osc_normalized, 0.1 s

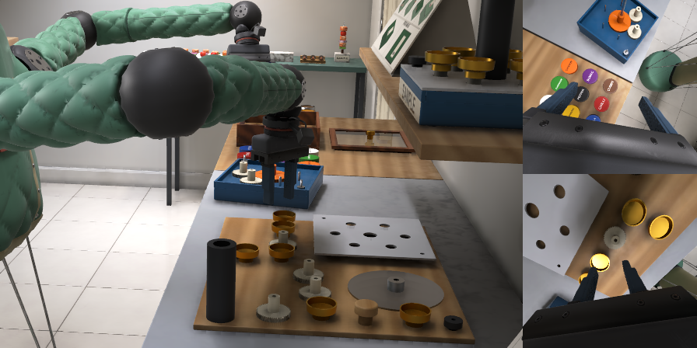R 674 -15 103, 1 -1 -100, -68 -73 0, 44. L 571 605 201, 12 -47 -87, -97 -25 0, 110. Base. Camera 712 -1442 547, -5 96 -27, 100 6 3

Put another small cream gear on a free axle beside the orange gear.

[0.022, -0.050, -0.050, 0.011, -0.005, -0.061, 0.19, 0.000, 0.000, 0.000, 0.000, 0.000, 0.000, -1.00, 0.000, 0.000, 0.000]
